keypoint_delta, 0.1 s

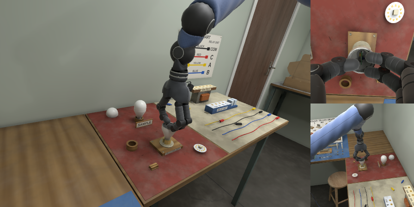R 93 311 540, 1 100 0, 58 0 -81, 9, tips 0 -17 159, 15 15 160, -15 15 160. Base. Camera 405, 5 39 92, 99 -12 0

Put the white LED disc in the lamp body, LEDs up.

R500500500497500504503500496t500498500i500503500m500503500 B500500500
